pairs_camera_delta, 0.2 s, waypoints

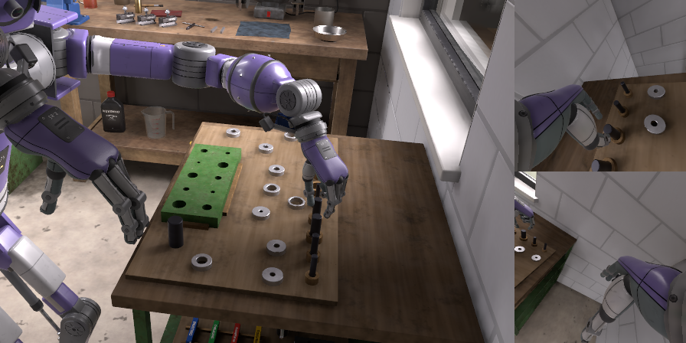R -194 50 611, -4 86 51, 97 15 -17, 96, tips 15 -12 123, 21 106 124, 4 106 125, -13 107 122. L 125 70 1045, -4 86 52, -60 -43 67, 19, tips 15 -23 124, 15 -71 126, 6 -44 74, -10 -40 66. Base. Camera 690, 4 -86 -51

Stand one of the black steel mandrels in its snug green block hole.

L: position x=-2 y=+10 z=+6 grip=-3 thumb thumb_x=+0 thumb_y=-3 thumb_z=+0 index index_x=+0 index_y=+4 index_z=+0 middle middle_x=+0 middle_y=+0 middle_z=+1 ring ring_x=+0 ring_y=+0 ring_z=-1
